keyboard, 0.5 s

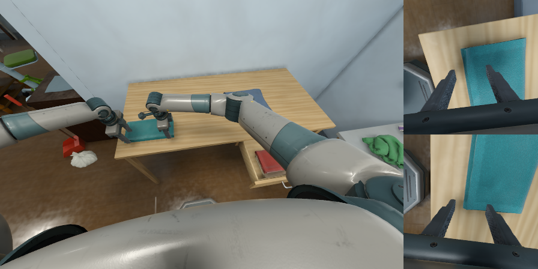R -194 663 444, -1 99 11, -14 -11 98, 65. L -422 664 412, -1 99 11, -14 -11 98, 65. Base. Head -9 57. Camera 1524, 0 84 54, 100 0 0

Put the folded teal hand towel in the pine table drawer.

R> a2 f1 w1 L> a2 f1 w2
